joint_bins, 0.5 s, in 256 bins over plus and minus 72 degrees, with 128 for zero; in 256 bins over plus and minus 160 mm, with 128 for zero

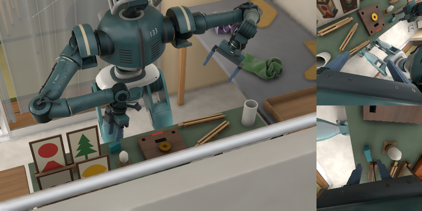R joints 64 46 -80 135 -114 108 -19, 311 -186 97, 7 -21 -97, 97 24 1, 44. L joints 74 90 -54 126 -52 90 -3, 295 277 288, -6 -50 -86, -68 -62 40, 110. Torso joints 377. Base. Camera 1559 -474 1378, -70 27 -66, 36 93 0

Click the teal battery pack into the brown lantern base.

137 125 115 126 129 125 132 102 128 128 128 128 128 128 128 255 128 128 128 128
